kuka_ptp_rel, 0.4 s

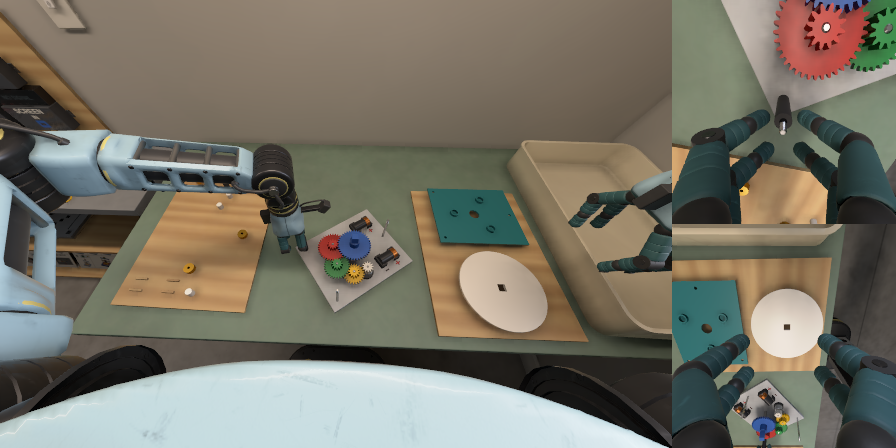R joints 127 102 -102 125 -81 115 26, 311 -414 1039, 0 0 -100, -100 0 0, 64, tips 19 -40 131, 19 40 131, -19 40 131, -19 -40 131. L joints 98 41 -109 119 -92 74 -90, 388 115 871, 0 -1 -100, -98 -22 0, 25, tips 19 20 131, 19 -21 131, -19 -18 131, -19 18 131. Torso joints 663. Base. Camera 123 2 1350, 55 2 -84, 4 -100 0

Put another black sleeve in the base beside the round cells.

R: GRIP(64.3)
L: PTP_REL {A1 1.81, A2 0.74, A3 1.62, A4 0.56, A5 2.48, A6 2.01, A7 -0.11}
L: GRIP(23.9)
L: SET_middle({middle_x 0.0, middle_y -0.9, middle_z -0.4})
